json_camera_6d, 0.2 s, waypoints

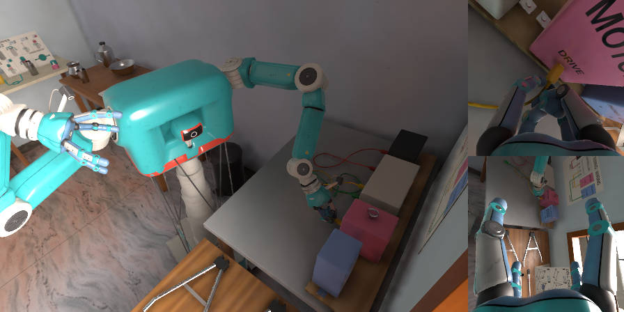R -272 -27 580, 89 25 39, 21 53 -82, 126, tips 0 -73 123, 72 0 123, 0 72 123, -72 0 123. L 335 213 904, 56 81 14, 51 -21 -84, 0, tips 0 -16 97, 8 0 123, 0 16 73, -7 0 123. Base. Camera 834, -10 -75 -65
{"right": {"position": [-0.272, -0.027, 0.580], "rotation": [0.410, -0.812, -0.415, 0.212, 0.528, -0.822], "gripper": 0.126, "thumb": [0.000, -0.073, 0.123], "index": [0.072, 0.000, 0.123], "middle": [0.000, 0.072, 0.123], "ring": [-0.072, 0.000, 0.123]}, "left": {"position": [0.335, 0.213, 0.904], "rotation": [0.654, -0.542, 0.528, 0.506, -0.206, -0.838], "gripper": 0.000, "thumb": [0.000, -0.016, 0.097], "index": [0.008, 0.000, 0.123], "middle": [0.000, 0.016, 0.073], "ring": [-0.007, 0.000, 0.123]}, "base": [0.000, 0.000, 0.000]}

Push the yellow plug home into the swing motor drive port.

{"right": {"position": [-0.270, -0.025, 0.579], "rotation": [0.412, -0.810, -0.416, 0.212, 0.530, -0.821], "gripper": 0.126, "thumb": [0.000, -0.073, 0.123], "index": [0.072, 0.000, 0.123], "middle": [0.000, 0.072, 0.123], "ring": [-0.072, 0.000, 0.123]}, "left": {"position": [0.339, 0.214, 0.902], "rotation": [0.649, -0.546, 0.530, 0.495, -0.225, -0.839], "gripper": 0.000, "thumb": [0.000, -0.024, 0.085], "index": [0.005, 0.000, 0.122], "middle": [0.000, 0.017, 0.079], "ring": [-0.003, 0.000, 0.122]}, "base": [0.000, 0.000, 0.000]}
